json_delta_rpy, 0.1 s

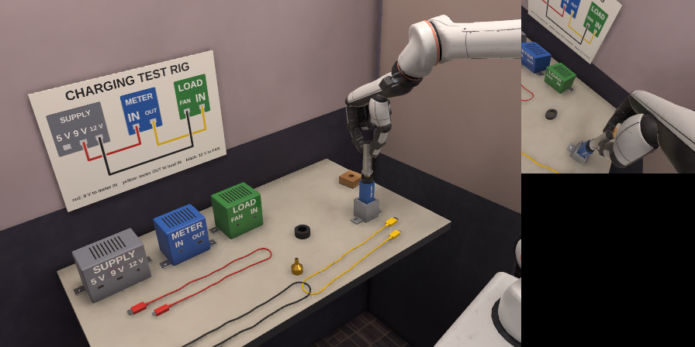R 499 -53 197, 0 0 -100, 100 -10 0, 5, tips 22 47 176, 22 83 178, 9 64 90, -14 61 79, -31 60 72. Camera -73 775 689, 66 -57 -48, -68 -73 -8

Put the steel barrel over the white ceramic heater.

{"arm": {"position": {"x": 0.0, "y": -0.2, "z": -3.6}, "grip": 0.00}}
